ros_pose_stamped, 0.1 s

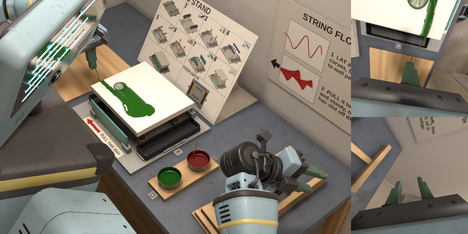R 619 -313 157, 76 -41 -50, 44 -24 87, 42. L 458 440 113, 0 0 -100, -100 0 0, 0. Base. Camera -26 -648 995, 43 58 -69, 80 -60 -1
right_pose: {position: {x: 0.6193, y: -0.3128, z: 0.1566}, orientation: {x: 0.744, y: 0.444, z: 0.255, w: 0.430}}
right_gripper: {position: 0.0418}
left_pose: {position: {x: 0.4580, y: 0.4403, z: 0.1135}, orientation: {x: -0.708, y: 0.706, z: 0.002, w: 0.000}}
left_gripper: {position: 0.0000}
base: {forward: 0.0000, left: 0.0000, turn_left: 0.000}

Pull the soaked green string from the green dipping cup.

right_pose: {position: {x: 0.6193, y: -0.3127, z: 0.1568}, orientation: {x: 0.744, y: 0.444, z: 0.255, w: 0.430}}
left_pose: {position: {x: 0.4574, y: 0.4544, z: 0.1135}, orientation: {x: -0.709, y: 0.705, z: 0.003, w: 0.001}}
